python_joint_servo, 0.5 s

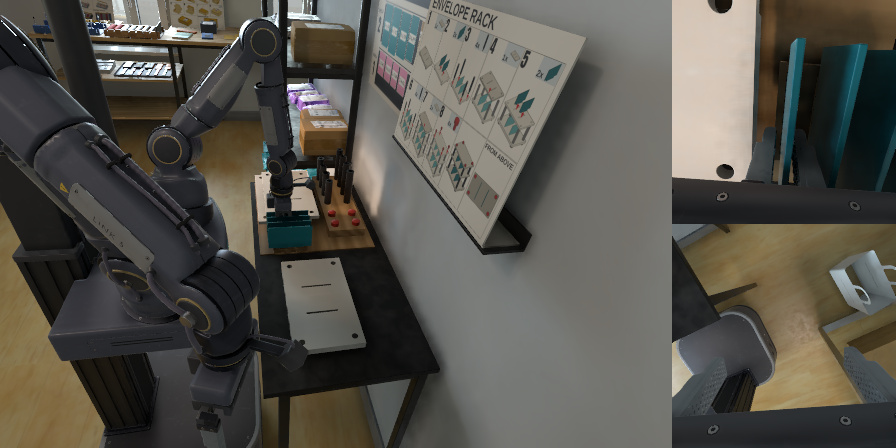R joints 16 -11 -30 121 -23 56 -17, 209 -451 241, 0 0 -100, -33 -95 0, 110. L joints -9 41 -20 130 -41 10 35, 332 223 41, 0 0 -100, 2 -100 0, 14. Torso joints 517. Base. Camera 250 -751 772, 21 78 -59, 98 -19 9
right.servo_j([0.284, -0.194, -0.531, 2.103, -0.402, 0.979, -0.300])
right.gripper.move(0.110)
left.servo_j([-0.164, 0.724, -0.355, 2.267, -0.714, 0.183, 0.616])
left.gripper.move(0.014)
torso.move(0.517)
base.move(0.000, 0.000, 0.000)

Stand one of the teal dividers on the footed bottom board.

left.servo_j([-0.160, 0.700, -0.343, 2.272, -0.709, 0.205, 0.610])
left.gripper.move(0.000)
